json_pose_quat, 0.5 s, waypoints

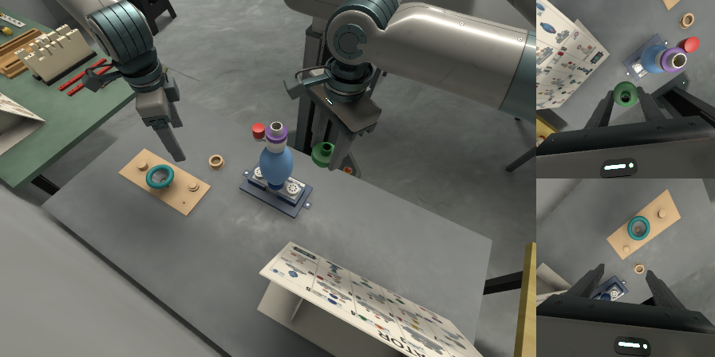R 549 -148 236, -1 0 -100, -70 -71 0, 97. L 436 182 280, 0 0 -100, -50 -87 0, 54. Base. Camera 767 260 713, -43 -29 -86, -53 85 -2
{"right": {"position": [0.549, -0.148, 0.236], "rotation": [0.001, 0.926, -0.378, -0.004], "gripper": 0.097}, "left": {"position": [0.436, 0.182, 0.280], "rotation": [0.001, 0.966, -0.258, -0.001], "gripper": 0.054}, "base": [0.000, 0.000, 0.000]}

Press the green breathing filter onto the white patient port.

{"right": {"position": [0.594, -0.228, 0.133], "rotation": [0.001, 0.926, -0.378, -0.002]}, "left": {"position": [0.443, 0.086, 0.347], "rotation": [0.002, 0.966, -0.258, -0.001], "gripper": 0.044}}
